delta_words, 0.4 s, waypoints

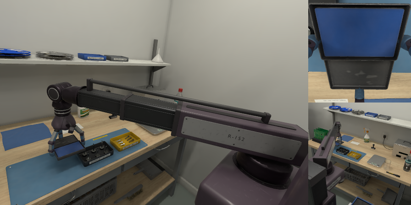R -343 459 583, 0 100 1, -96 1 -27, 124, tips 0 -71 147, 60 35 147, -60 34 147. Camera 549, 4 34 94, 99 -13 0

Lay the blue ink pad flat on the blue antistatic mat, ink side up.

R left 49 near 69 tipaway 0 close 15t500508501i489493502m509494501
